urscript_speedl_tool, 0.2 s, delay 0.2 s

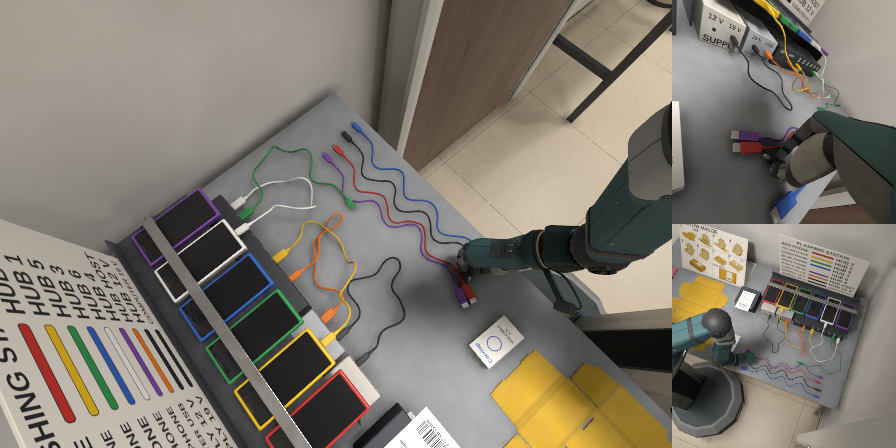R 233 704 132, -2 100 -6, -95 -1 30, 1, tips 15 35 124, 16 58 125, 7 44 69. Base. Camera 719, -5 95 31, 100 5 0

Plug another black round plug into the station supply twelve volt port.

speedl(in_tool([-0.013, 0.020, 0.001, -0.18, 0.62, 0.77]), a=5)
rq_move(254)
set_thumb([0.000, 0.000, 0.000])
set_index([0.000, 0.000, 0.000])
set_middle([0.000, 0.000, 0.000])
set_base([0.000, 0.000, 0.00])
